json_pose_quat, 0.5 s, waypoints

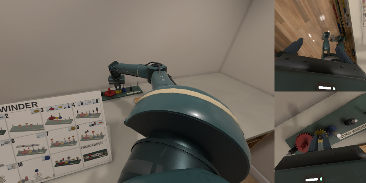R 487 -648 53, 16 -26 -95, -88 -48 -2, 16. L 306 294 338, 0 0 -100, 0 -100 0, 110. Base. Head -66 34. Camera 66 -80 494, 34 -75 -56, -91 -41 0
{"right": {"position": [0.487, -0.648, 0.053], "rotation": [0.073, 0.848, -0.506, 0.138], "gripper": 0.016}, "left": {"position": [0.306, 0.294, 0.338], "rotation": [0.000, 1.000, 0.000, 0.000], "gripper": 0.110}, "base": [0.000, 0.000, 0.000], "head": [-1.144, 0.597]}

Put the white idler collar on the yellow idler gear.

{"right": {"position": [0.487, -0.648, 0.051], "rotation": [0.074, 0.850, -0.503, 0.135], "gripper": 0.031}}
